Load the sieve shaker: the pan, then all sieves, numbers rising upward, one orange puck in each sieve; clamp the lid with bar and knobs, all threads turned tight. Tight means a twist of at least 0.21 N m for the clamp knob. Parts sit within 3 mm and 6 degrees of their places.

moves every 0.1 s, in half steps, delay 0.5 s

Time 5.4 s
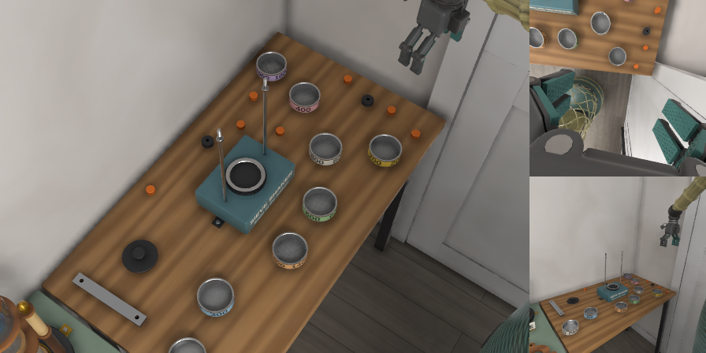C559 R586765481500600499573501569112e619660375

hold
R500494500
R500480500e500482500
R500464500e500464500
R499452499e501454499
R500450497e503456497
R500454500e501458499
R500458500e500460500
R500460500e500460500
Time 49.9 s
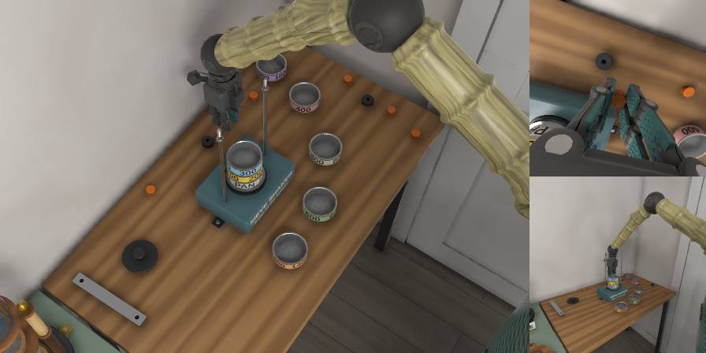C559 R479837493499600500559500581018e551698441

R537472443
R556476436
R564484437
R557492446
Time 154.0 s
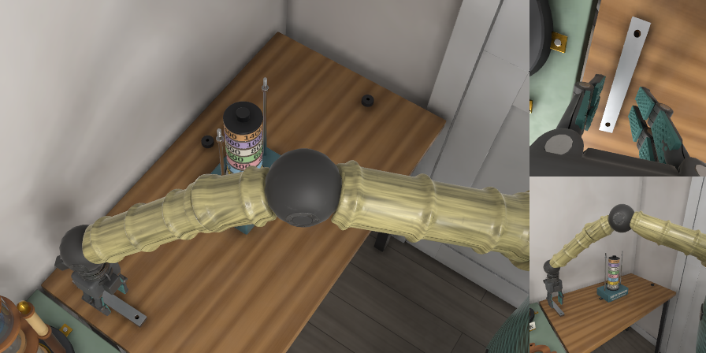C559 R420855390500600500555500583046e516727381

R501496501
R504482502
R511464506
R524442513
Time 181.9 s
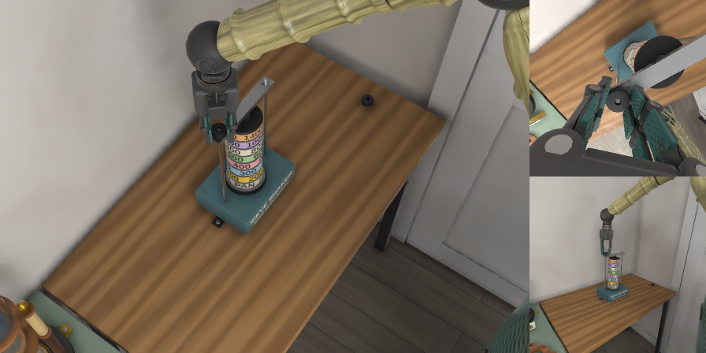C559 R481778445499600499600501491029e581656420

R500490500501606499500e460506414
R500490500500606500500e460512414
R500490500500606500500e460516417
R500490500500600500500e464518427
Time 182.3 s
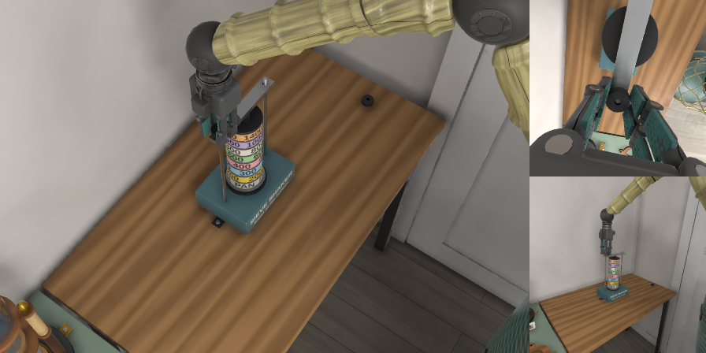C559 R481778445499600500563500422029e573654402

R500488500500562500500e479512454
R500488500501522499500e493504481
Re502498496
hold
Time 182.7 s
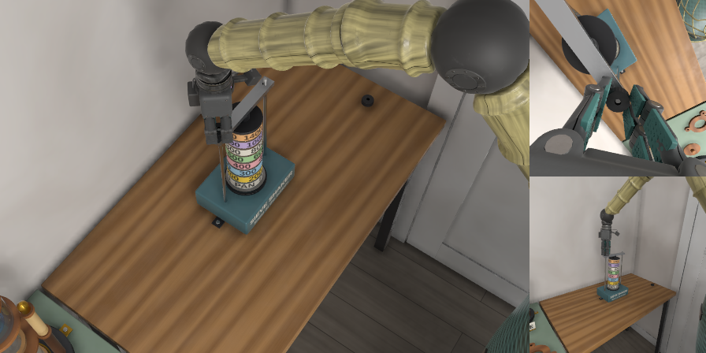C559 R481779445500600500488500401029e564657384

R501498499500500500500
hold
hold
hold
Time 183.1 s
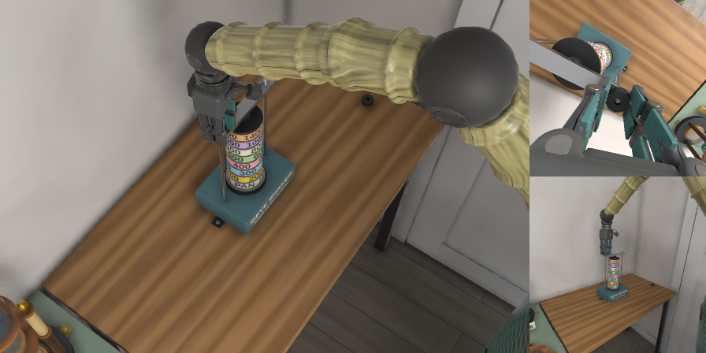C559 R481779445500600500460500408029e561659379

R500494497500482500515
R500490497500462500500
R501490499500432500500
R503498500501406499500
R500502503501392499500e542484582
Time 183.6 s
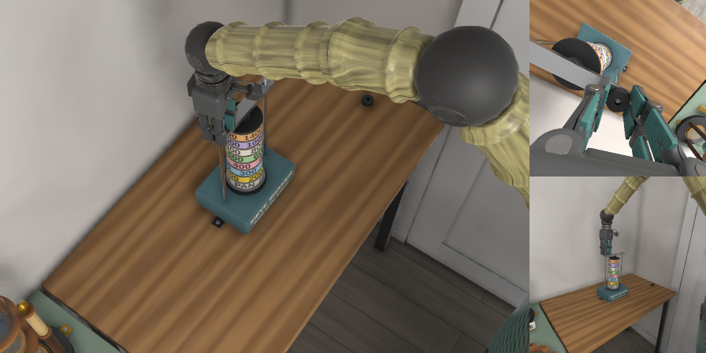C559 R481779445500600500460500408029e561659379

R499502501499390499500
R500500500499392499500
R501498499500392500500
R501498499500392500500e541504587
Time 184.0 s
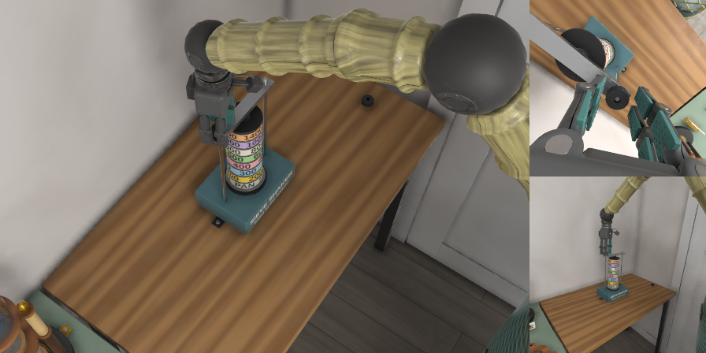C559 R482777445500600500497500400044e566656387

R501500499499392499500
R501502501499392499500
R500502500499392499500e533520587
R499500499499392499500
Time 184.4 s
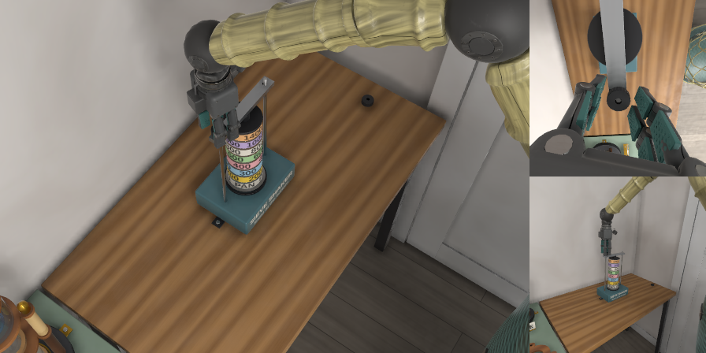C559 R481778445500600500563500423044e573655401

R499500499499392499500e529530583
R500500500500392500500
R501502499500392500500
R500500497499392499500e523542574
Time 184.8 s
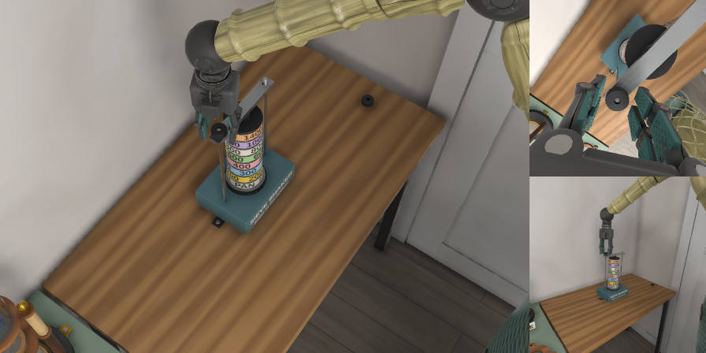C559 R482777445500600500600500504044e582657424

R500500497499392499500
R500500500499390499500
R501502499499390499500e515546563
R500500497500392500500
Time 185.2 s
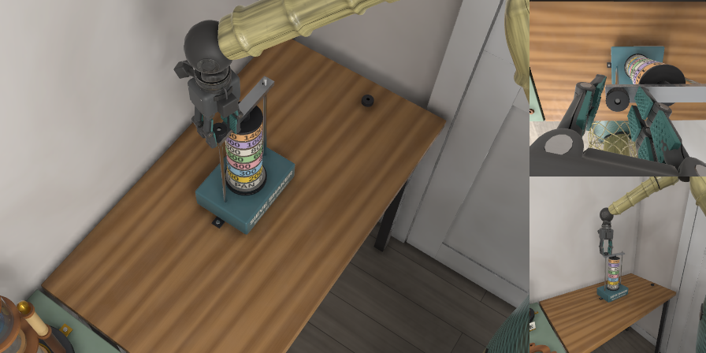C559 R481777445500600501565500576044e588664441

R499502499500392500500e511548553
R499500499499392499500
R499500499499392499500
R500500497500390500500e507544540
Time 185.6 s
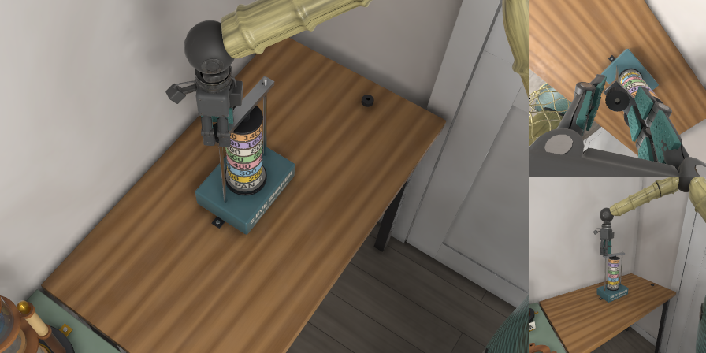C559 R481777445500600500489500599044e592674455

R500500497500390500500
R500500500499392499500
R500500500499392499500e503540530
R500502497499392499500
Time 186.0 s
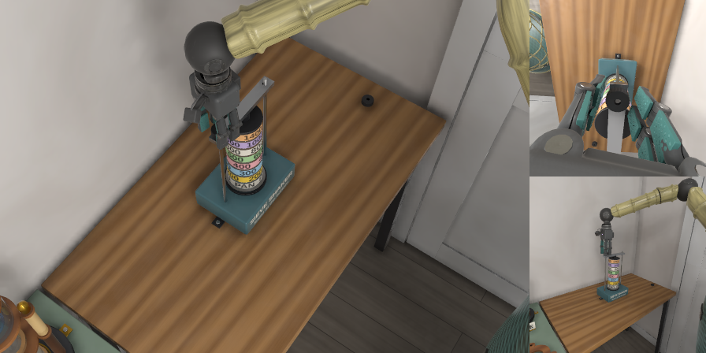C559 R481777445500600500420500560044e594683465

R500500497500390500500
R499500499500390500500e502538526
R500498497499392499500
R500500500499394499500
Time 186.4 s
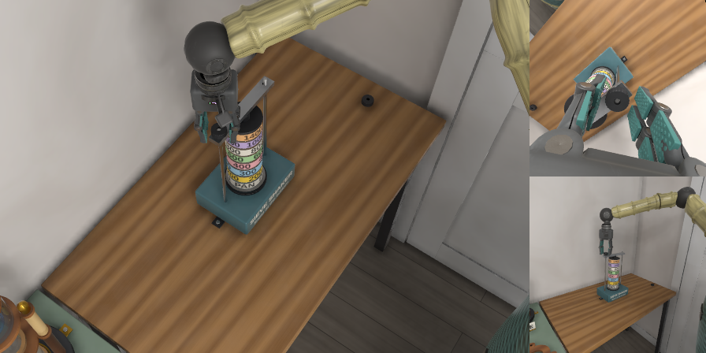C559 R481777445500600500401500483044e595692472

R500500500499400499500
R500500497500434500500e500520511
hold
R501500499500496500500
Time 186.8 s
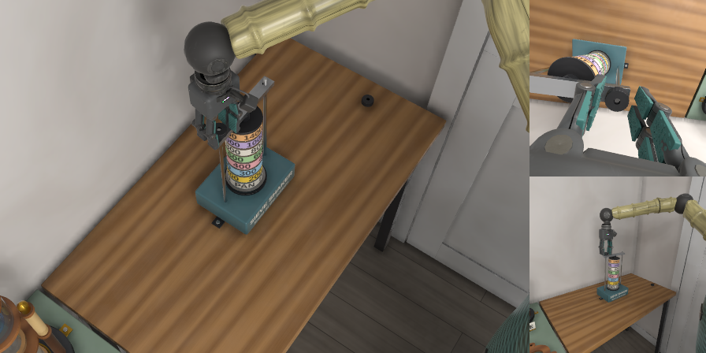C559 R481777445500600500446500416044e595700477

hold
hold
R499498499500516500474
R500500500500536500500
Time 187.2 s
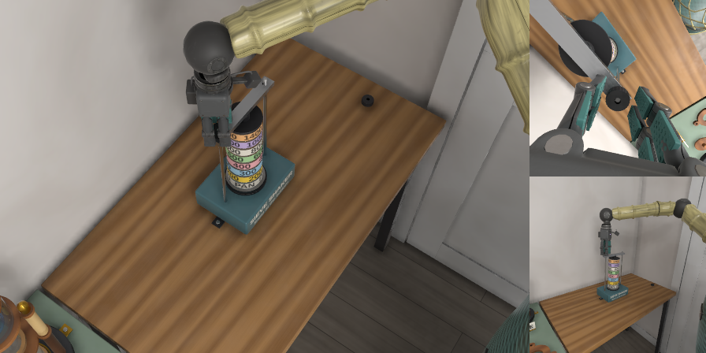C559 R481777445500600500500500400044e595703479

R501500499500568500500
R500500497501594501500e500476486
R500500497501606501500
R500500497500608500500e499470482
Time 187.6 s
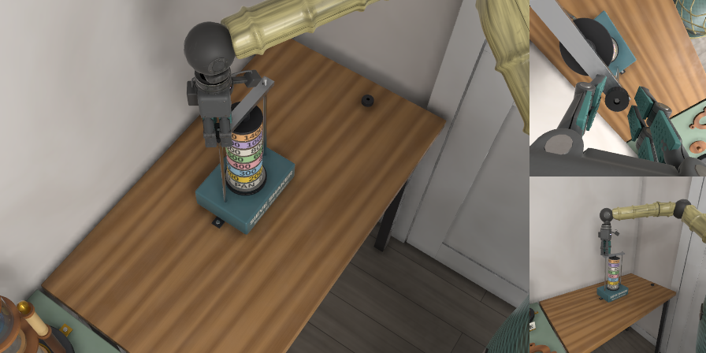C559 R481777445500600500501500400044e595703479

R500500497500608500500
R500500497500608500500e496466476
R500500497501610501500
R500500497501608501500e497464473
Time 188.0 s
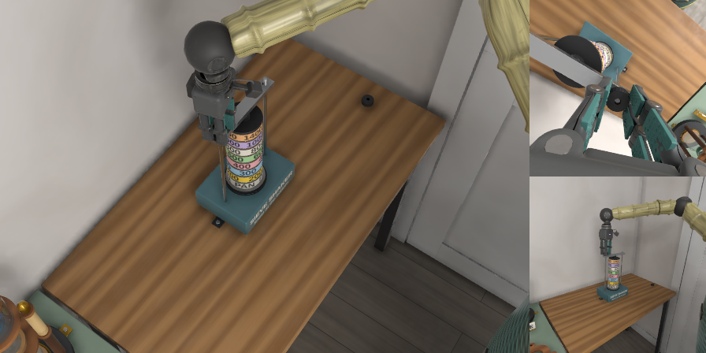C559 R481777445500600500447500415027e595698476

R500500497501608501500
R500498497500608500500e495460466
R499498499500608500500
R499498499501608501500e491458459
